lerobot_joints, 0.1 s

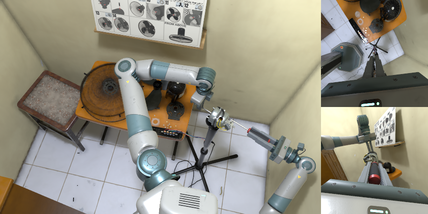R joints 39 -8 -18 77 -84 91 -42, 561 182 995, -38 92 0, 85 35 -39, 29. L joints 81 77 -70 127 -85 100 -18, 440 420 987, 0 0 -100, 92 38 0, 7. Torso joints 680. Base. Camera -14 -29 2259, 21 39 -90, 85 -52 -3
{"right_j1.pos": 38.6, "right_j2.pos": -8.1, "right_j3.pos": -17.6, "right_j4.pos": 76.5, "right_j5.pos": -84.1, "right_j6.pos": 91.3, "right_j7.pos": -41.7, "right_grip.pos": 23, "left_j1.pos": 81.1, "left_j2.pos": 76.9, "left_j3.pos": -70.1, "left_j4.pos": 126.7, "left_j5.pos": -85.1, "left_j6.pos": 100.0, "left_j7.pos": -17.7, "left_grip.pos": 6, "t1.pos": 679.5, "forward.pos": 0.0, "left.pos": 0.0, "turn_left.pos": 0.0}

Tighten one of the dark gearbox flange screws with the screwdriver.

{"right_j1.pos": 38.8, "right_j2.pos": -7.5, "right_j3.pos": -19.1, "right_j4.pos": 76.5, "right_j5.pos": -83.1, "right_j6.pos": 90.0, "right_j7.pos": -5.2, "right_grip.pos": 15, "left_j1.pos": 81.1, "left_j2.pos": 76.9, "left_j3.pos": -70.1, "left_j4.pos": 126.7, "left_j5.pos": -85.2, "left_j6.pos": 100.0, "left_j7.pos": -17.6, "left_grip.pos": 0, "t1.pos": 679.9, "forward.pos": 0.0, "left.pos": 0.0, "turn_left.pos": 0.0}
